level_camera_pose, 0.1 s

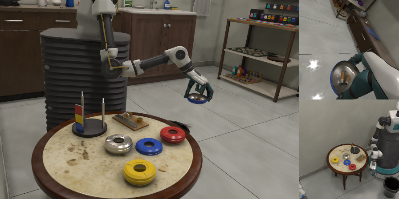R 254 438 1138, 1 100 0, 98 -2 -19, 92, tips 15 -7 125, 23 100 125, 6 100 126, -10 43 56, -22 42 51. Base. Camera 1030, 2 38 93, 100 -6 0
R564609534501600500598498481092t500500500i500500500m500500500r500500500l500500500 B500500500

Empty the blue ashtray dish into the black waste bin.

R564609534502600500598498481077t501522503i499487502m500490500r500499500 B500500545
